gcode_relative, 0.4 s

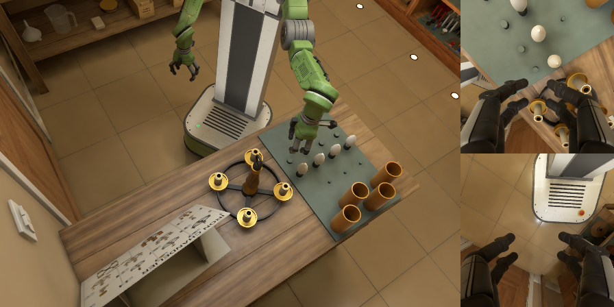R 172 -184 702, 0 0 -100, -8 100 0, 70, tips 18 -43 147, 18 43 147, -18 43 147, -18 -43 147. L 459 429 1013, 1 -1 -100, 91 42 0, 29, tips 18 23 147, 18 -23 147, -18 -22 147, -18 22 146. Base. Camera 1132 437 2029, -45 -16 -88, -46 88 8

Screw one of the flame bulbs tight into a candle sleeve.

T1 G91 G1 X0.0 Y0.0 Z0.0 A0.0 B0.0 C0.0 S70.1
T2 G91 G1 X-63.8 Y63.9 Z10.9 A0.0 B0.3 C0.0 S29.3
